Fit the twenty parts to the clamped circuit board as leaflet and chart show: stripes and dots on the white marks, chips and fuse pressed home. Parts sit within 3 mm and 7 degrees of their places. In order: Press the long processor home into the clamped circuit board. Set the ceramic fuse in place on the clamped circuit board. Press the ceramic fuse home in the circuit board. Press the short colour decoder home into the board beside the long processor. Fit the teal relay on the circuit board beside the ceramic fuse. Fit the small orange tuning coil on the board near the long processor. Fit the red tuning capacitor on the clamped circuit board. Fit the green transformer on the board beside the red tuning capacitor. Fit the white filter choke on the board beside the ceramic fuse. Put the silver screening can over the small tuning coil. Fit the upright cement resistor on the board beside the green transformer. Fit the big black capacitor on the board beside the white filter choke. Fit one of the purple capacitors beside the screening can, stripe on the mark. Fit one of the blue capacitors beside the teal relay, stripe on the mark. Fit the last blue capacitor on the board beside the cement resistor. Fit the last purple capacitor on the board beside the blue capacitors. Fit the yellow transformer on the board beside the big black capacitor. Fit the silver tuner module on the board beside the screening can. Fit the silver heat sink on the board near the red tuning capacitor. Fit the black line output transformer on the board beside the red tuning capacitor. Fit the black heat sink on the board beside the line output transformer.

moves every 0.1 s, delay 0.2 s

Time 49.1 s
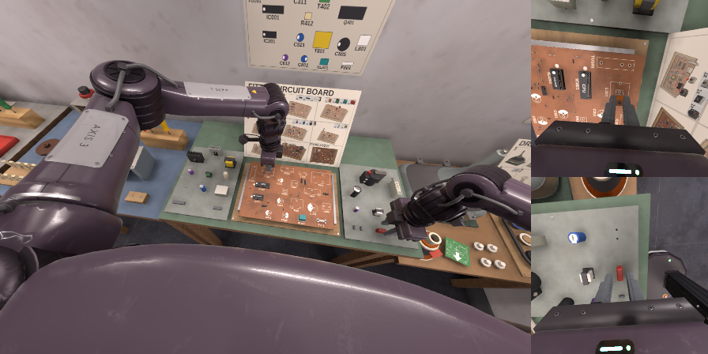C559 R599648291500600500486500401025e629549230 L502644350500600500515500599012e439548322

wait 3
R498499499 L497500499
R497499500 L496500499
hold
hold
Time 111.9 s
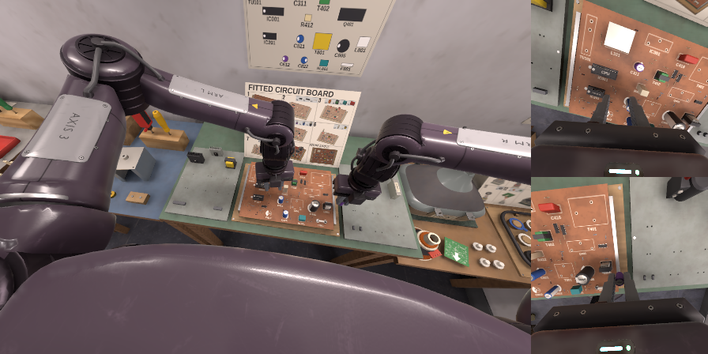C559 R559634309500600500599500485015e616540271 L504638325500600499599500512042e436538321

R452494496500500500500e461485532 L463503531500469500500
R452498496e461494530 L464504531500469500500
R452502495 L465505530500469501500
R452505495 L465505531500469501500
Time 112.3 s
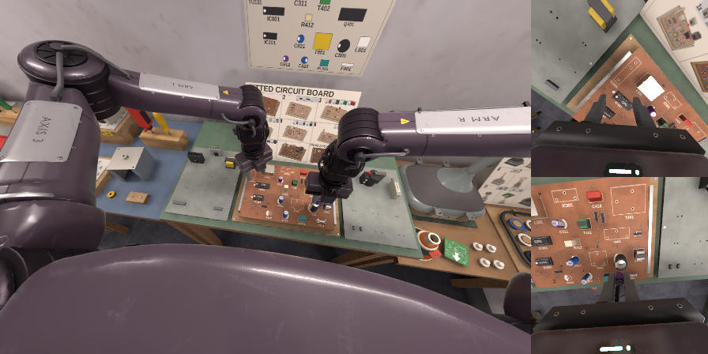C559 R538630308501600500599499485015e601532285 L488638339501600500582500557047e423540318

R453508496 L466506530501470500500
R454511496 L466506529501471500500
R461514496 L471505524500475500500
R470516497 L478505519500480500500
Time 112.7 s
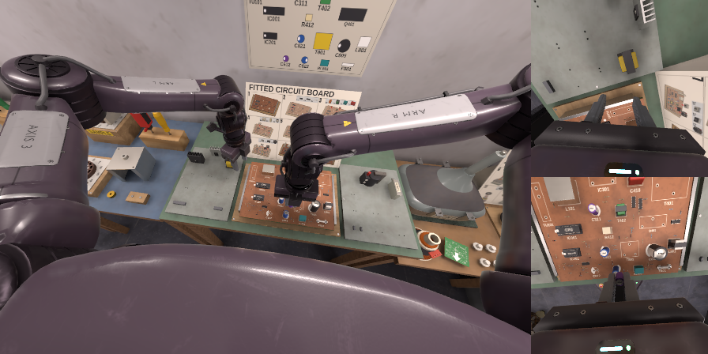C559 R514633306501600500599499485015e578535299 L471641355500600500542500591047e414544315

R482516498 L487504511501488501500
R493514498 L495503504501494501500
R499510499 L499501501
R501507499e498502501 L500500500
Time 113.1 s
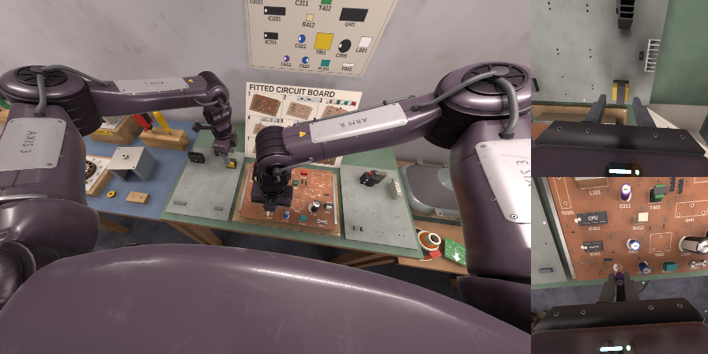C559 R503639305501600500599499485015e570540302 L463644362500600500518500598047e413546315

R500504499e497499500 L501500499500500500500
Re499500500 Le504500502
hold
R502499499
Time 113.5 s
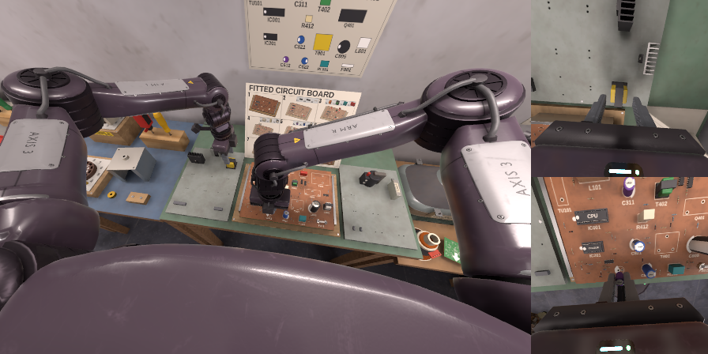C559 R502643305500600500599500485015e568541303 L462644363500600500516500599047e413547315

hold
hold
hold
hold
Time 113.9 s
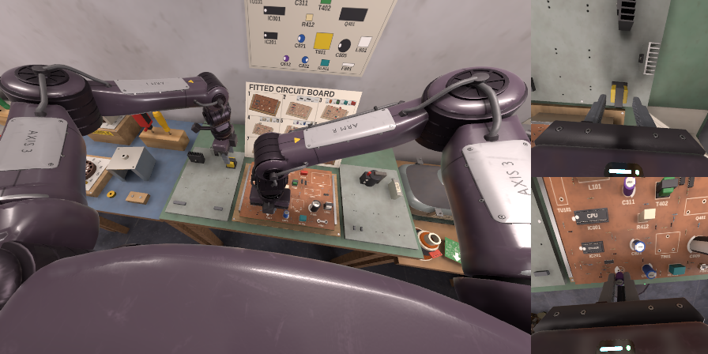C559 R502643305500600500599500485015e568541302 L462644363500600500516500599047e413546315

hold
R502499499 L502499498
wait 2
R501500498
hold
R501500499 L501500498
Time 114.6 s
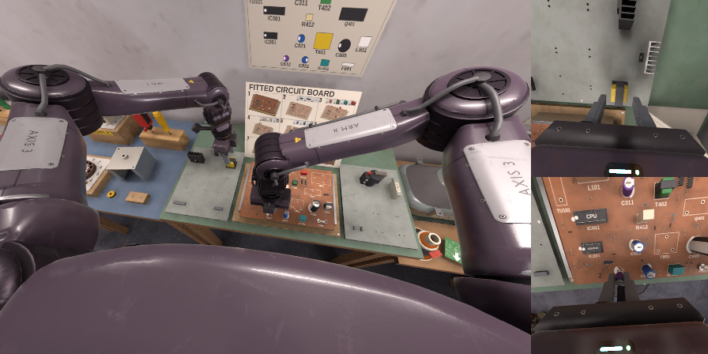C559 R503643305500600500599500485015e568541302 L463644363500600500516500599047e413546315

R501502499 L501503498
R501506499 L501507499
R501508500 L500511499
R501508500 L500512499
R500506499 L501512499
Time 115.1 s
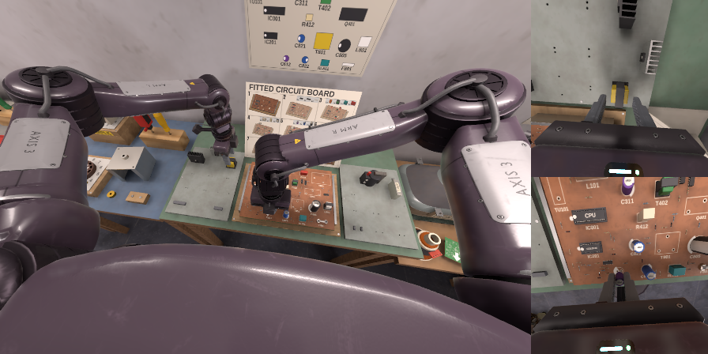C559 R503644305500600500599500485015e568542303 L463646363500600500516500599047e414547315

R500504498 L501510499
R501504498 L500508498
R501504499 L500505498
L501502499
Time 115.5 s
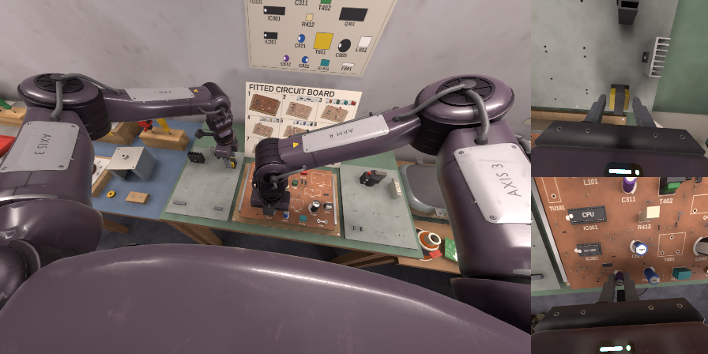C559 R503647305500600500599500485015e568544303 L463652363500600500516500599047e415550316

R501501499
hold
L500499499
hold
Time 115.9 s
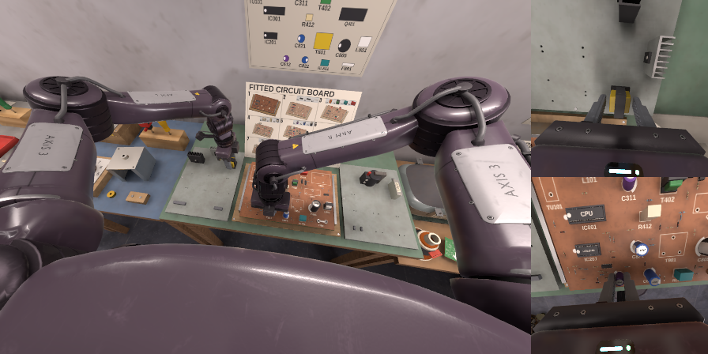C559 R503648306500600500599500485015e568545303 L463653363500600500516500599047e415551316

hold
R501499499
hold
hold
hold
R500500499500500500510 L501499498500500500475
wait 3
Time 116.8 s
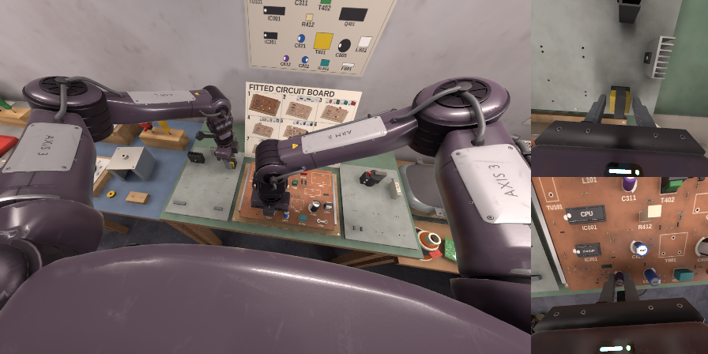C559 R503648306500600500599500485015e567545303 L463653362500600500516500599047e415551316

hold
hold
R501499499 L500499499
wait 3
R501496498 L501495499
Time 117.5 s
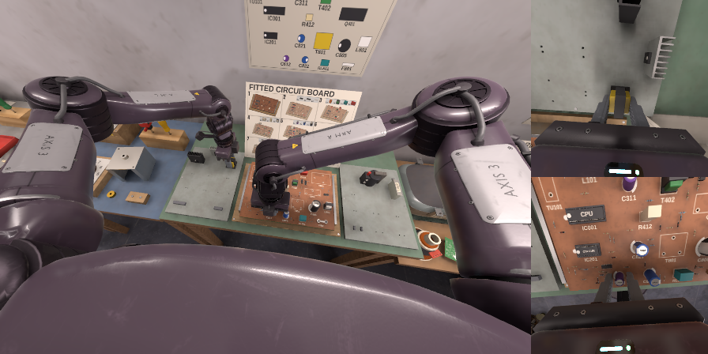C559 R503648305500600500599500485025e567545303 L463653362500600500516500599033e415551316

R501492498 L501491499
R501488499 L503486497
R501485499 L506483494
R504483499 L513480489
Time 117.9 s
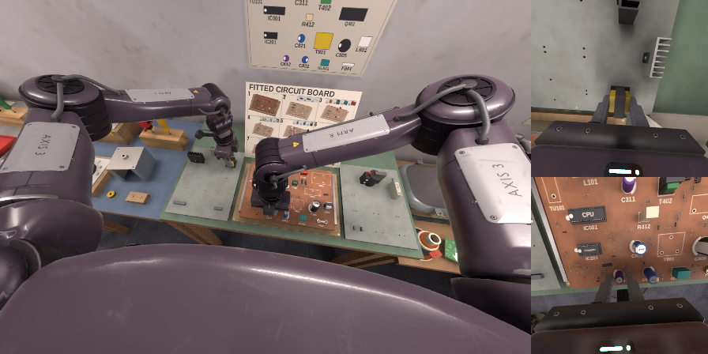C559 R503645305500600500599500485025e568543302 L463650362500600500516500599033e414549315

R509483500500500500506 L522479484
R522486503 L528479479
R535489506 L531479477e515483505
R546491508 L532481476e516481505
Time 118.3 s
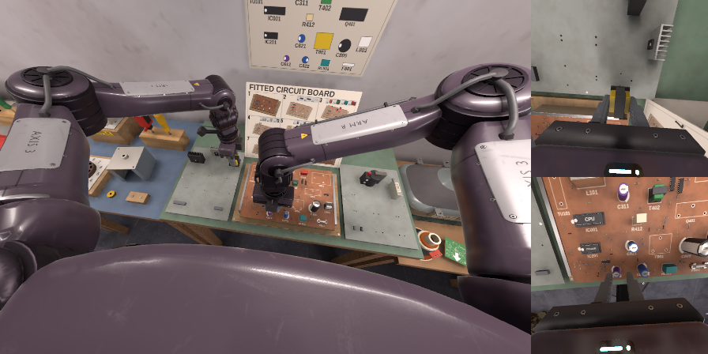C559 R508638306500600500599500485025e574539301 L471642356500600500516500599033e415546316

R551493508 L533483475e518485505
R552496509 L532485475e520486505
R551498509 L531486476500499500500e522488505
R552499509 L530488476e524487504
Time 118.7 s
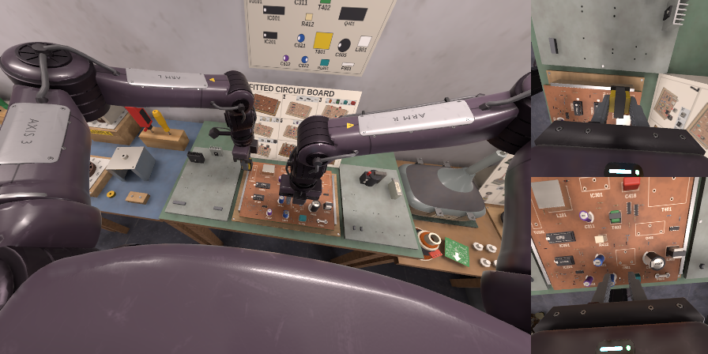C559 R526635310500600500599500485031e588535295 L483635347500600500516500599033e420540317

R552500509 L530490476e526489504
R552501509 L531491476e525495504
R551503509 L531493476e525500504
R551503510 L531495476e528496502
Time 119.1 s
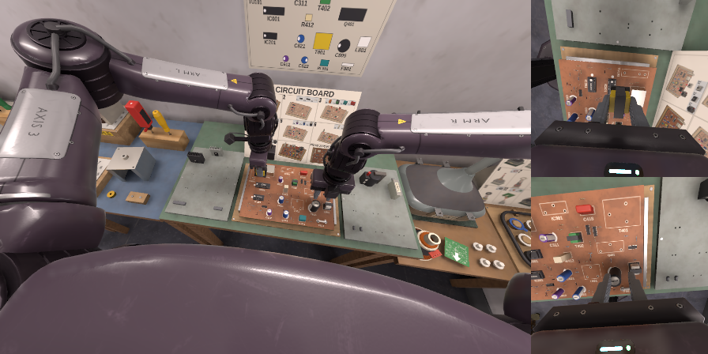C559 R552636315500600500599500485031e608534280 L498630336500600500515500599033e432534319

R551503510 L530497476e531490500
R551504509 L530499476e530495500
R551505509 L530500476e530501500
R551505509e512512483 L529503477e530505499
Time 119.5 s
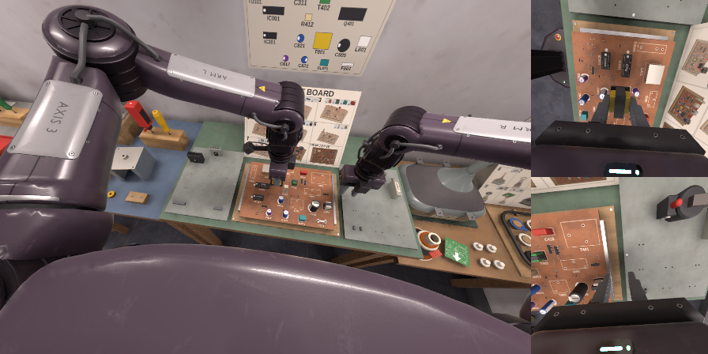C559 R574638319500600500599500485031e617535269 L512629325500600500515500599033e444531320

R550505510 L527505479e530507498
R550505509 L523508481
R550504510 L517511486
R549505509e503512497 L509513491
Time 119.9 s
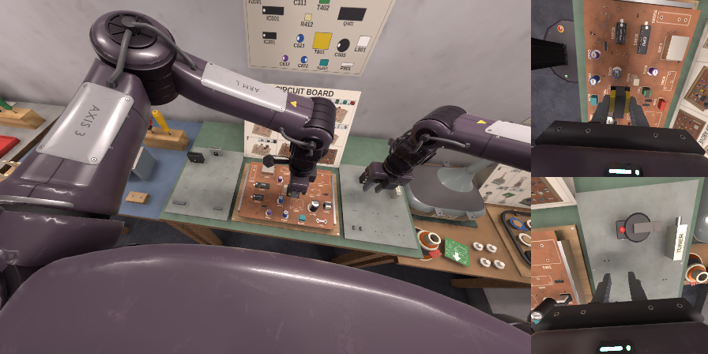C559 R597640324500600500599500485031e621538261 L524631316500600500515500599033e456533319

R546504509e502510499 L503513496
R538504507e498505505 L500512498
R529503506e497503507 L499511499
R517502503e498502505 L498508499
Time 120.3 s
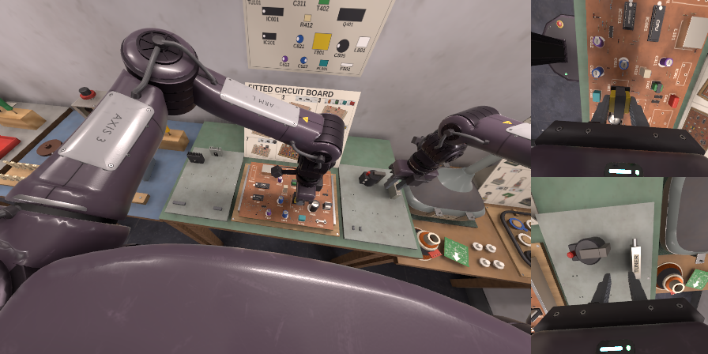C559 R618643328500600500599500485031e622542260 L527637314500600500515500599033e460537319

R507502501 L498505499
R502501499 L499503499
hold
hold
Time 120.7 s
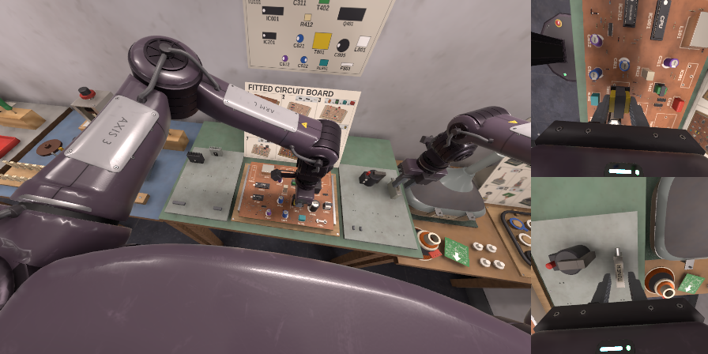C559 R623644329500600500599500485031e621542261 L527640314500600500515500599033e460539319

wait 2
R498499499
R497499499 L498499499
R497498499 L497499499
hold
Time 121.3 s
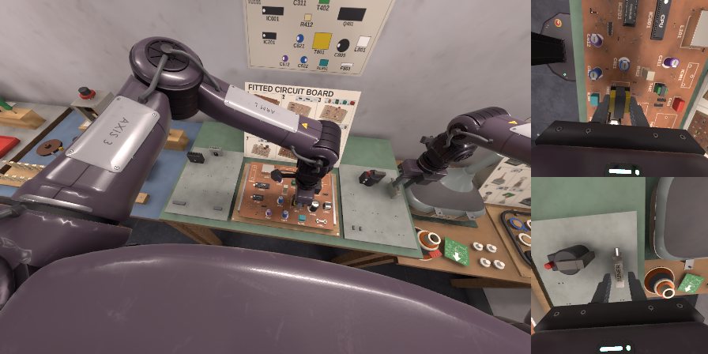C559 R623644329500600500599500485031e621542261 L527641314500600500515500599033e461539319

hold
R499499499
hold
R499502499 L499502500
R499505499 L499505500500500499500
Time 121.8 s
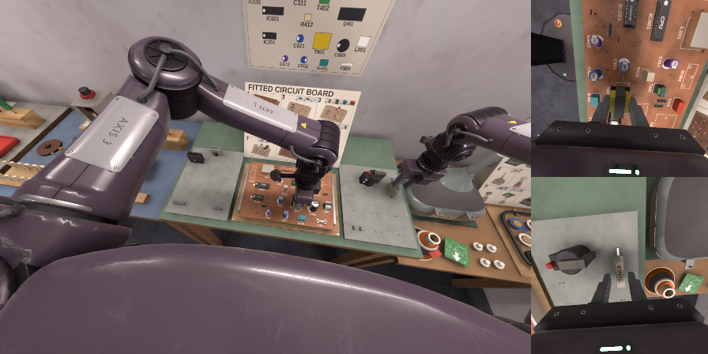C559 R623644329500600500599500485031e621542261 L527641314500600500515500599033e460539319

R500508499 L499507499
R499509499 L499508498
R499509499e499510504 L499506499
R499509499 L498504499
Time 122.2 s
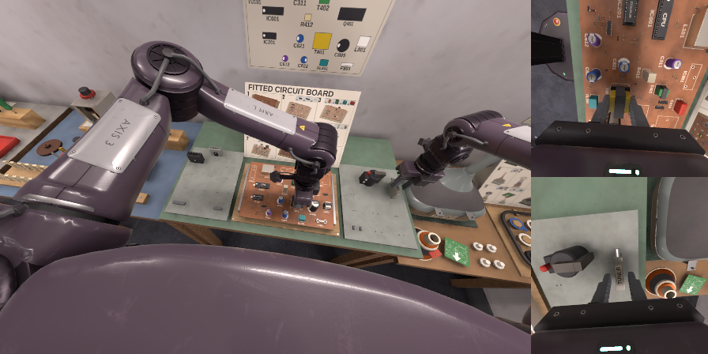C559 R623647329500600500599500485031e621543262 L527643314501600500515500599033e460540319

R499507498 L498504499
R499504499 L499503499
R499503499 L499502499
L499501499
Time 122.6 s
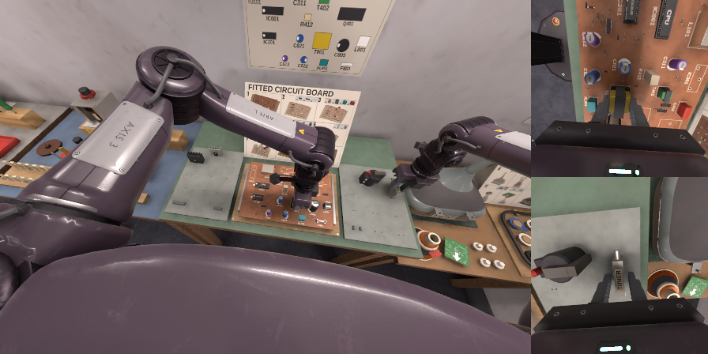C559 R623651329500600500599500485031e621546263 L527646314501600500515500599033e460542319

hold
hold
R499499499500500500477 L499500499500500500510
hold
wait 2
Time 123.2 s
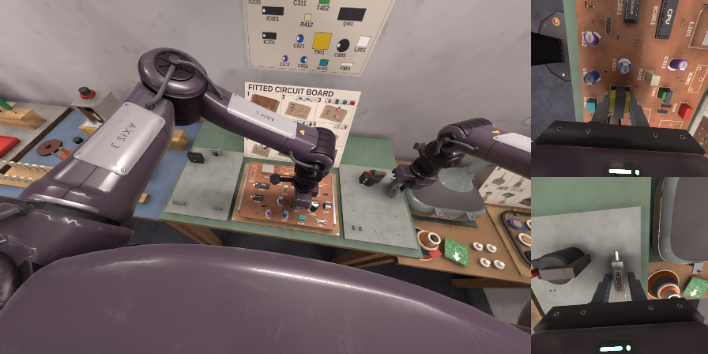C559 R623652329500600500599500485031e621547263 L527646314500600500515500599033e461543319

L499500499
hold
hold
hold
R498494499 L499495499
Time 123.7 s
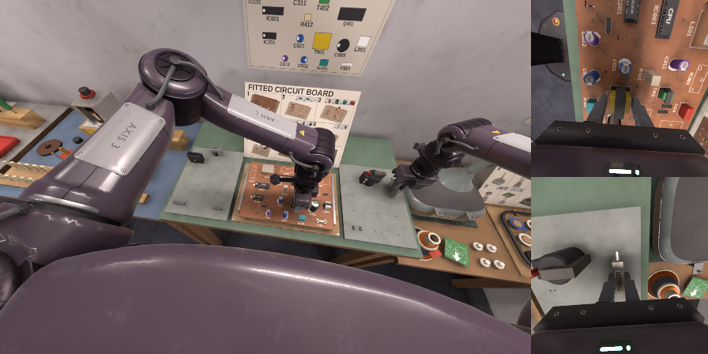C559 R623652329500600500599500485015e621547263 L527647314500600500515500599043e461543319

R498489499 L499491499
R499483499 L499487499
R499477499 L498484500
R496469500 L496482501
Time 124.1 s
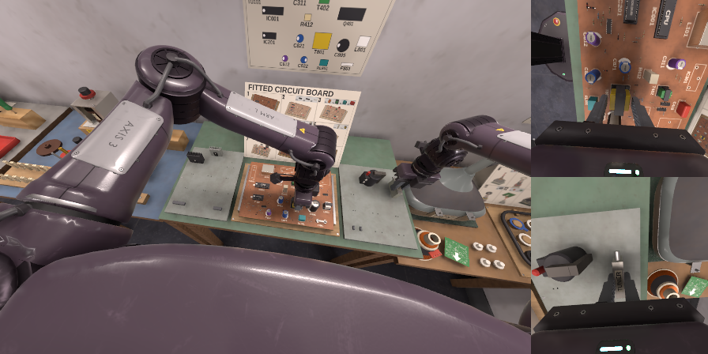C559 R623648329500600500599500485015e621545262 L527643314501600500515500599043e460541319

R490464500 L492482504500500499489e492488500
R478462502 L482486512e484488501
R466462503 L472489519500500500500
R456467505 L465492525
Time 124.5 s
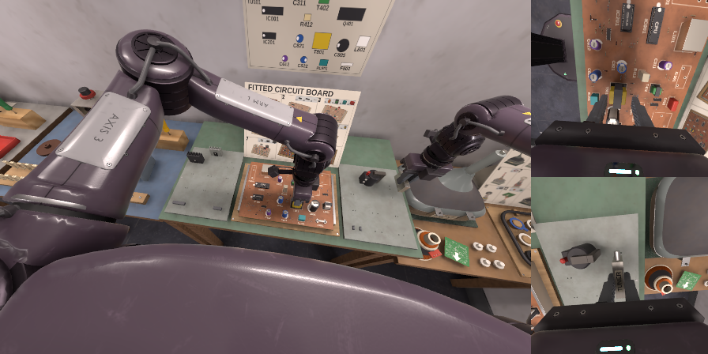C559 R620636329500600500599500485015e622542260 L525637316501600500516500599043e457537320

R451473506e490482515 L461494528
R450479506e487480518 L460496529
R450483505e484480520 L460499529
R450488504e483485521 L460501529
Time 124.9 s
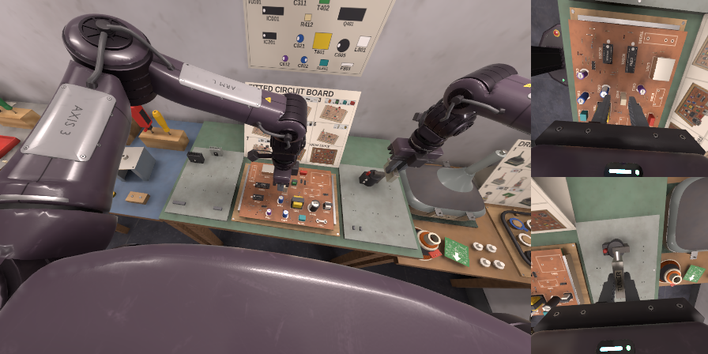C559 R599622332501600500599499485015e619533264 L508634329501600500515500599032e440533320

R451491505e482491523 L460501529
R450495506e479491525 L460503529
R450498506e475489526 L460504529
R450500506e474493526 L460505529
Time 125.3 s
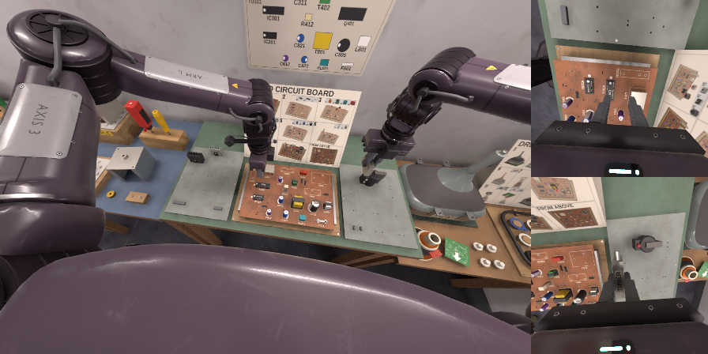C559 R580618335501600500599499485015e614528271 L493634341501600500515500599032e430532319

R450501506e474499526 L460505529
R450503505e472502526 L460505529
R451506505e469504526 L461506529
R451507506e467506525 L461506529500500501500e491512500
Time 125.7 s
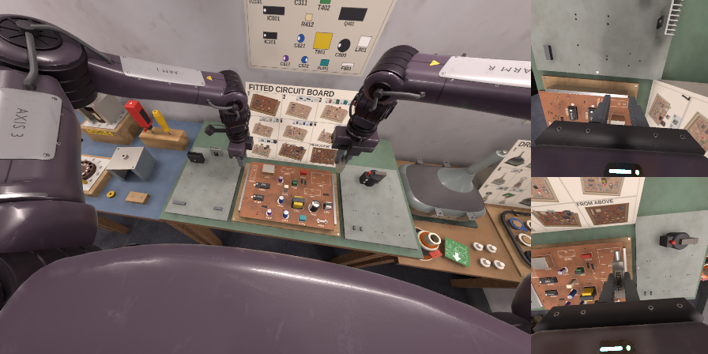C559 R555619338501600500599499485015e600525284 L473637356501600500515500599032e419533316

R451508506e465507524 L461506529e493515500
R451509505e463508522 L462507528e495516501
R451510505 L463506526e500513502
R451511505 L469505521e504510503
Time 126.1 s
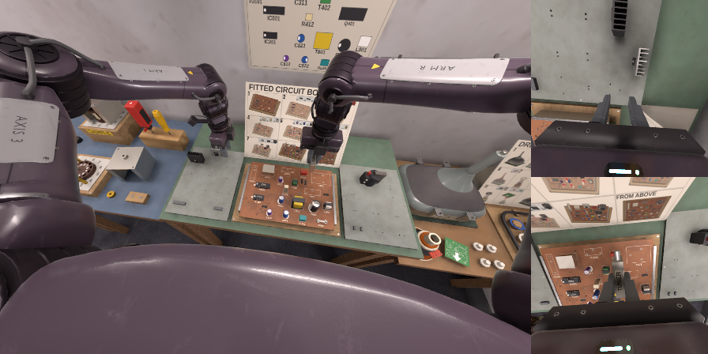C559 R536622341500600500599499485015e589527292 L458640367501600499516501599032e416536315

R452511505 L478504516
R452511505 L488503510
R452512505 L495502503
R453512505 L499501500e503508502
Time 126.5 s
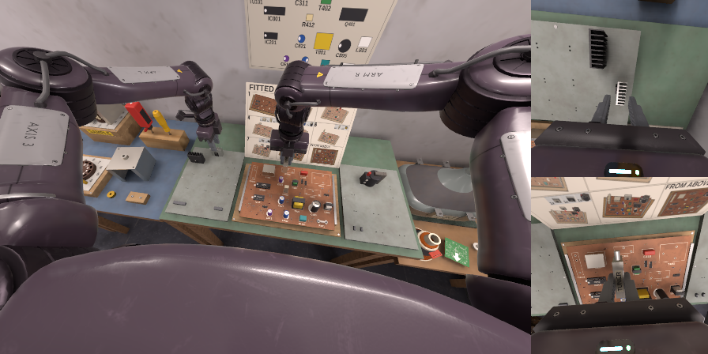C559 R514628344501600499599499485015e572532300 L446643377501600499516501599032e416541315

R456512505 L500500499e502508502
R463512504 Le503505502
R472511503
R484510501
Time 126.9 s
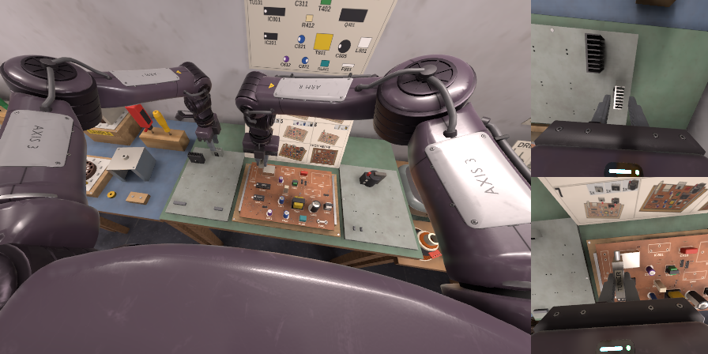C559 R492635347501600499599499485015e547540303 L445644377501600500515500599032e416543316

R494509499
R499507499
R501505499
R501503498
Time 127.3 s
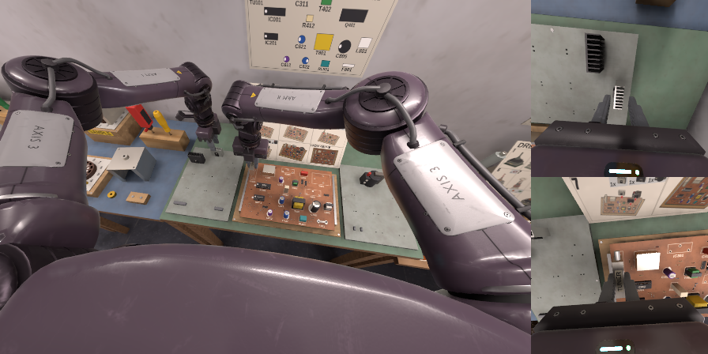C559 R487639348500600500599500485015e541543302 L446644377500600500515500599032e416543316

hold
hold
hold
hold
hold
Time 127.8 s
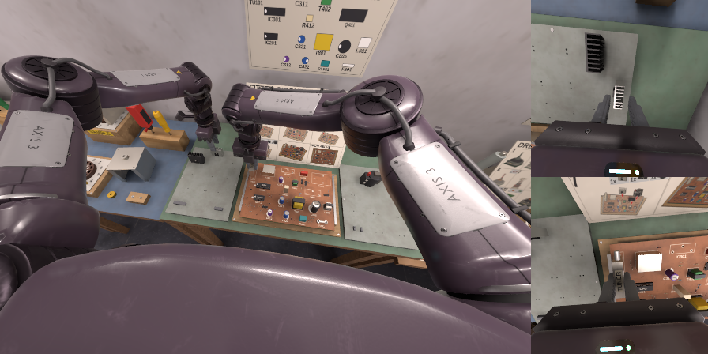C559 R487640348500600500599500485015e540544302 L446644377500600500515500599032e416543316

R503499498 L501499498
R504499498 L502499498
hold
L502499498
hold
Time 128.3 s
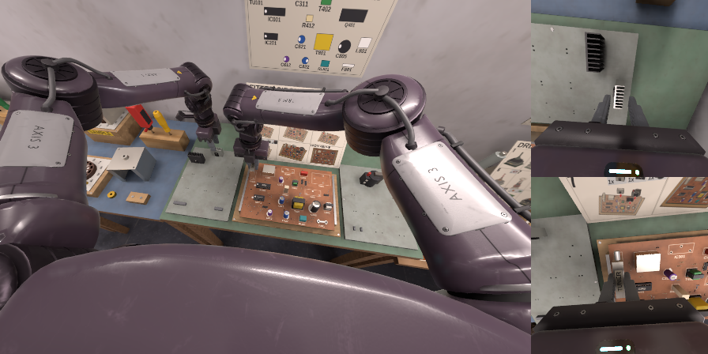C559 R488640348500600500599500485015e541544302 L446644377500600500516500599032e416543316

hold
R501503498501500500500 L500500498
R502506498 L501502498
R502508499 L501504498
R501508499 L501506498
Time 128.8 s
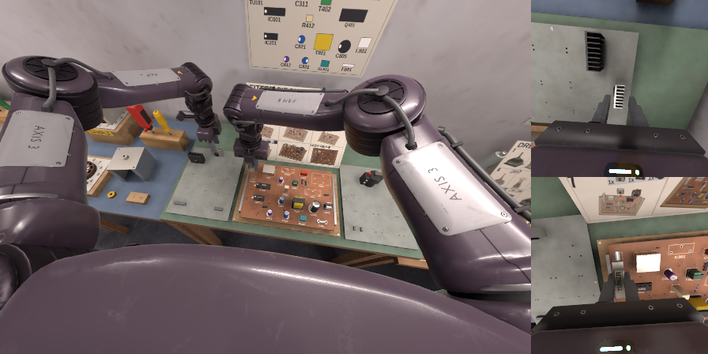C559 R488641348500600500599500485015e541544302 L446644377500600500516500599032e416543316

R501506498 L501508498
R501504498 L501509498
R502504498 L500507498
R502503498 L500505498
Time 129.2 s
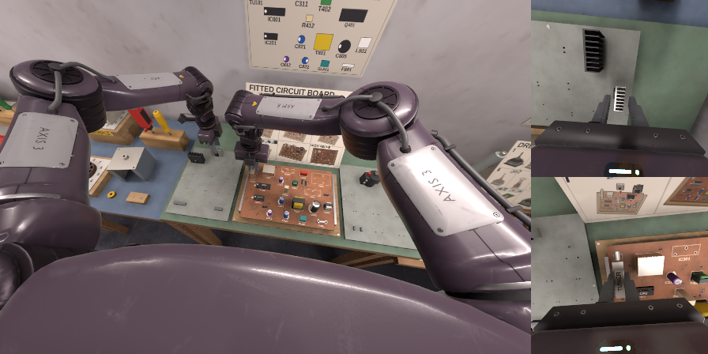C559 R488644348500600500599500485015e541546302 L446648377500600499516501599032e417545316

R502502498 L500503498
L501501499
R501501498 L501499499
hold
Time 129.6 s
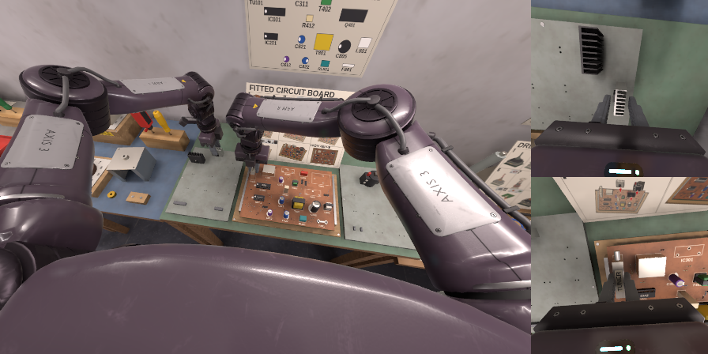C559 R488646348500600500599500485015e541547302 L446651377500600499515500599032e417547316

hold
hold
R501499499
hold
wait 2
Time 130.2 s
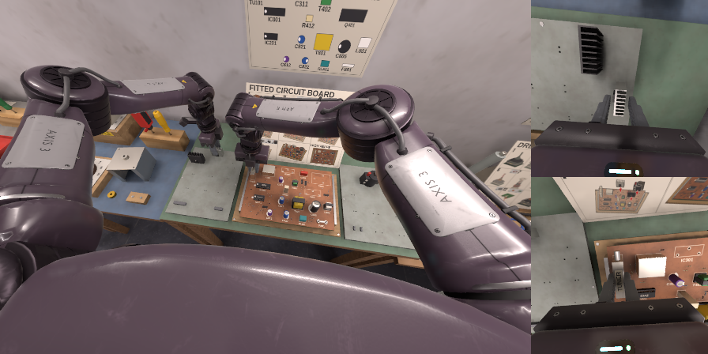C559 R488646348500600500599500485015e540547302 L446651377500600500515500599032e417547316

R501499498500500500510 L501499498501500500476
hold
hold
hold
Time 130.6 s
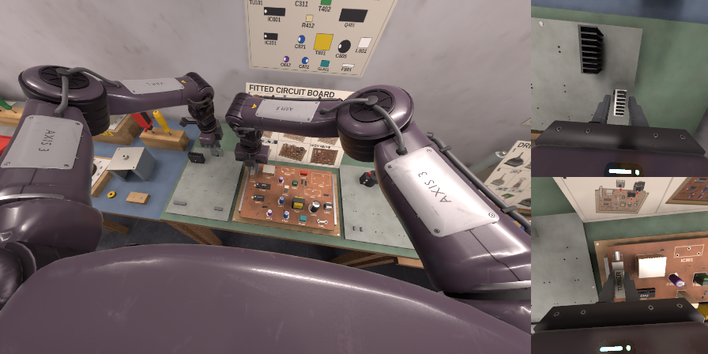C559 R488646348500600500599500485015e540547302 L446651377500600500516500599032e417547316

hold
hold
hold
hold
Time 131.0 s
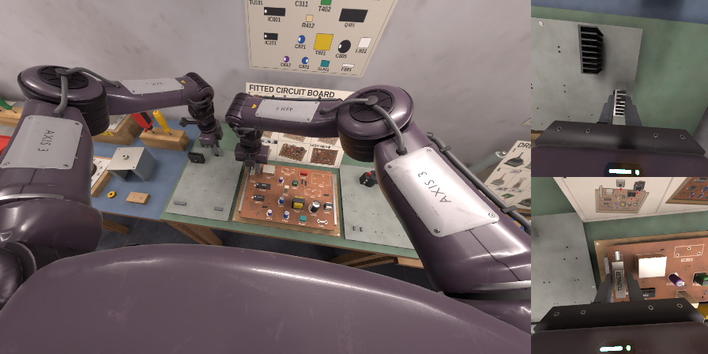C559 R488646348500600500599500485025e540547302 L446651377500600500515500599017e417547316

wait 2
R502496499 L500496499
R502493498501500500500 L500492499
R501489498 L501489498
R502486498 L501487497
R504485498500501500500 L501485498
R508485498500503500535 L501483499
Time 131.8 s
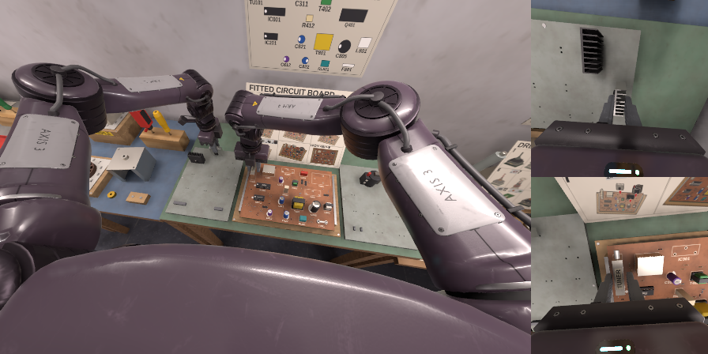C559 R488643348500600501599500485025e541545302 L446648377501600500515499599017e416546316

R520486497500507500500 L504483498
R532489496500511500500 L508482496
R541491497500515500500 L520482492
R545493496500517500500 L531482487
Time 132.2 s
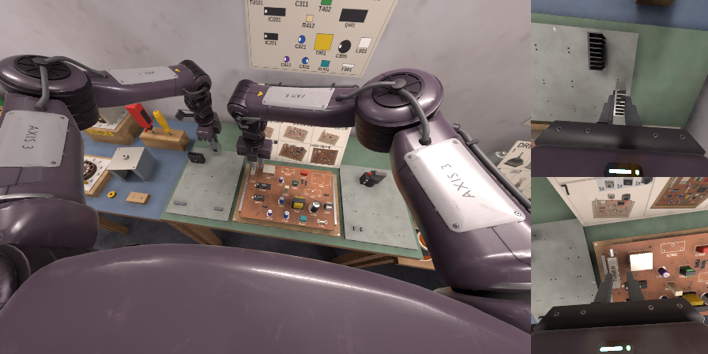C559 R494636347501600501597499477036e552541303 L447641377501600500516499599017e415541315

R547494495500518500500 L540483485
R546495496500518501500e537492494 L544484483e521493507
R546497496499517500500e532488492 L546485483
R546497496499517500500e531494491 L546486483
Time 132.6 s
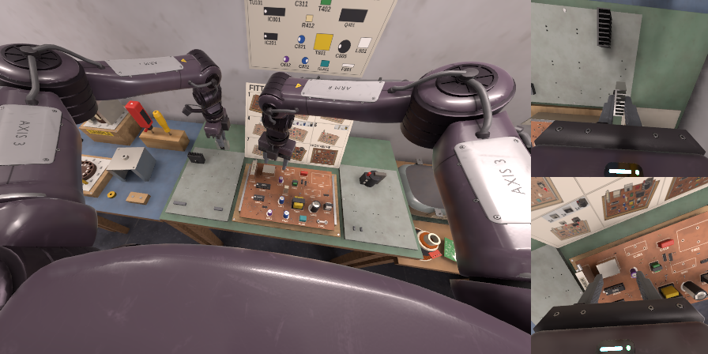C559 R513633346501600501588500453060e570538301 L461633372500600501515499599017e419538316

R546498496500518500500e534500489 L546490483
R546499496500518500500e533502488 L546492483e532493506
R546500496500517500500e530502487 L547495482e536494506
R547500496500517500500 L546498483e535499505
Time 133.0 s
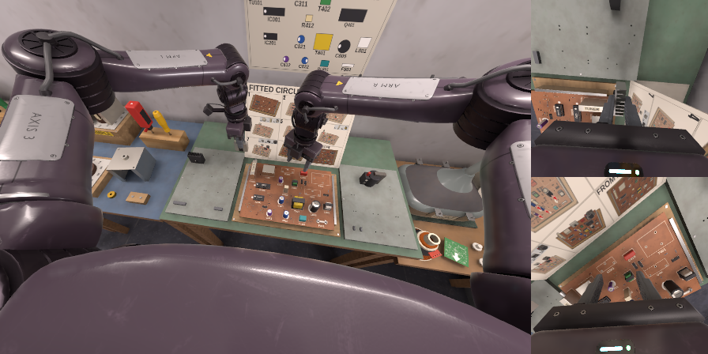C559 R531633345500600500574500433060e582536298 L479629366500600501515499599017e426536318

R546501496500517500500 L545503483
R546501497500518500500 L545505483
R545502497500518500500 L544508484
R545502496500517500500 L542510485
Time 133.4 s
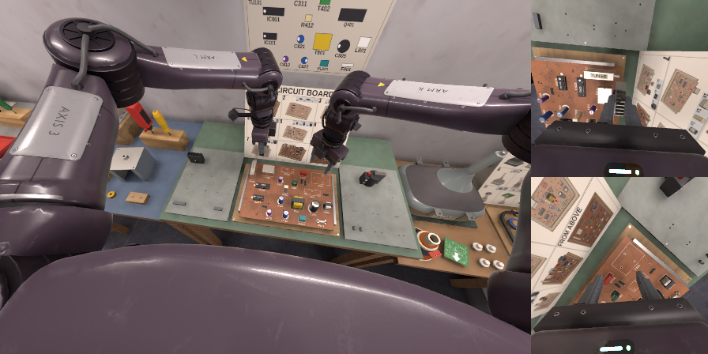C559 R551633344500600500554500416060e596537290 L499628359500600500515500599017e439535320

R545502496500517499500 L535511486
R545501496500517499500e515501486 L526511489
R544501497500518500500 L514511494
R543501497500518500500 L505511497
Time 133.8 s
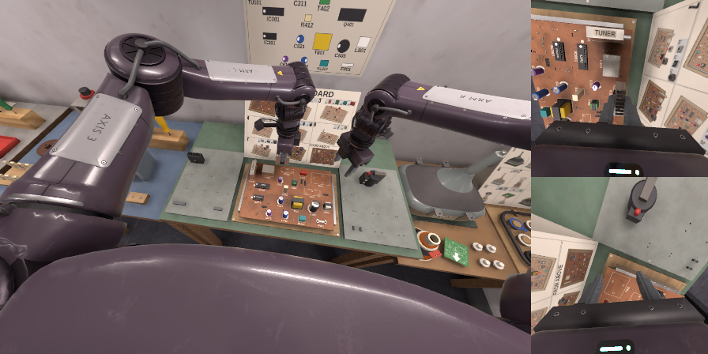C559 R574635342500600500526500403060e608539280 L518633352500600500516500599017e456540320

R542503496500517500500 L500508498
R541502497500516500500 L499505499
R535502497500513500500 L499503499
R526502497500510499500
